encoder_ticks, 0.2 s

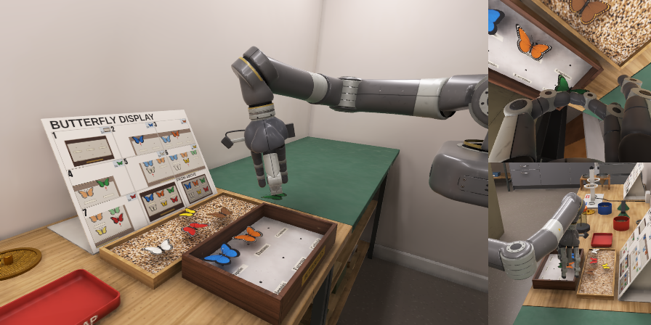R joints 22 92 96 106 149 -132 8, 458 244 914, -21 -12 -97, 59 -81 -2, 0, tips 0 -10 157, 30 95 176, 0 7 160, -30 95 176. Torso joints 764. Base. Camera 132 819 1156, 57 -78 -26, -80 -60 5
2294,3098,3142,3251,3747,544,2142,0,0,-10,157,30,95,176,0,7,160,-30,95,176,764,0,0,2048

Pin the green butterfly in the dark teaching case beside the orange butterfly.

2295,3123,3137,3235,3730,551,2124,0,0,-3,153,30,95,176,0,-3,154,-30,95,176,764,0,0,2048
